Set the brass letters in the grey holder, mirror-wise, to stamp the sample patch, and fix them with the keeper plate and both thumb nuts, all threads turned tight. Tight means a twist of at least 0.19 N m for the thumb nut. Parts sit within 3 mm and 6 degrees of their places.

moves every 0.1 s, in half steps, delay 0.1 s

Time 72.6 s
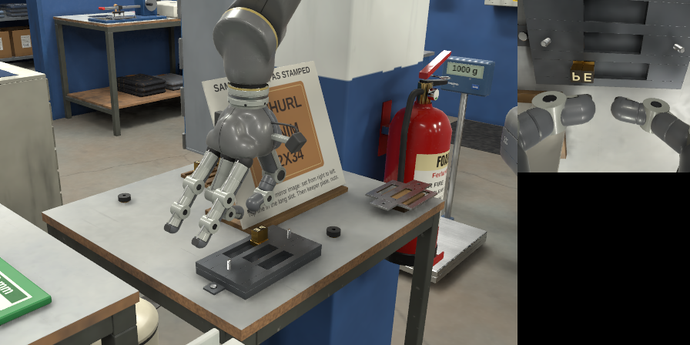C520 R490592453499600500432499427013t500481658i530621660m500517660r470622659e551446436

R400500498496502494500i500504496r500502498
R400504516496502494500
R405506533494500496500i500503497
R418506557494500496500i500503497
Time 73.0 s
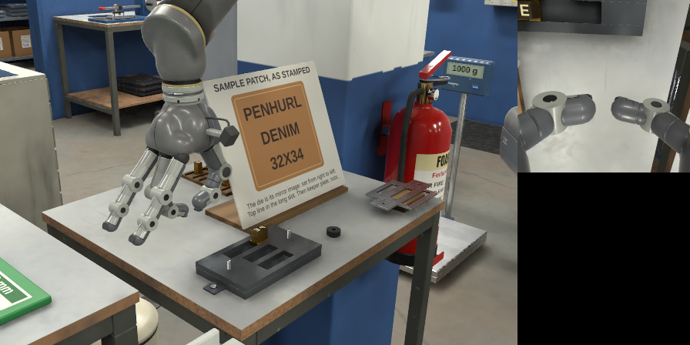C520 R468592456504600496431500427013t500481658i530620661m500517660r470624657e538458440

R431506577496502496500
R445506588496502498500i500503497
R457506596496502498500
R470506601496502496500i500503497
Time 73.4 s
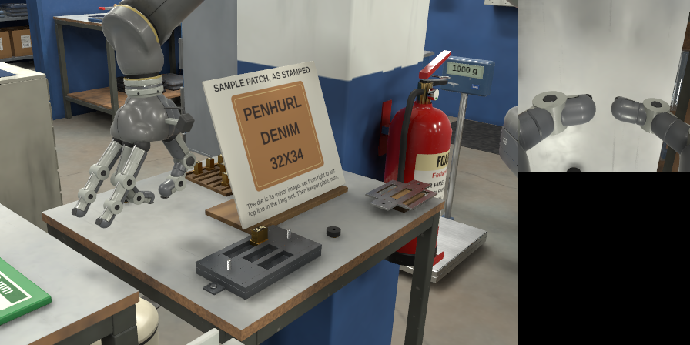C520 R456594474508599493430500428013t500481658i530618663m500517660r470624657e530473451

R482506603496502496500i500507494
R498504602496502496500
R514500600496500496500i500507493
R535496595496500496500i500503497e510524546
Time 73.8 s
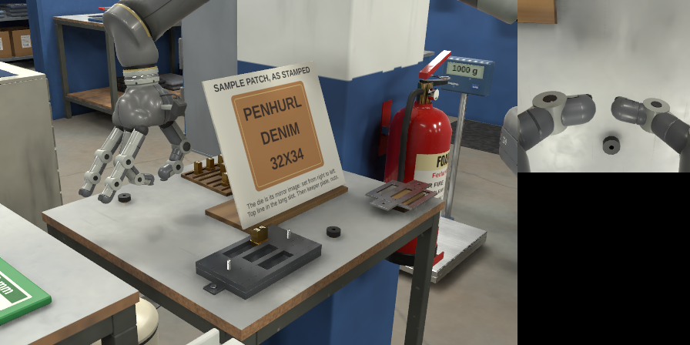C520 R455594497511599489430500429013t500481658i530623658m500517660r470624657e528486464

R551492586496502496500i500502498
R565488576496502496500i500503498
R573488569496502496500i500504496
R572492559496502494500i500502498
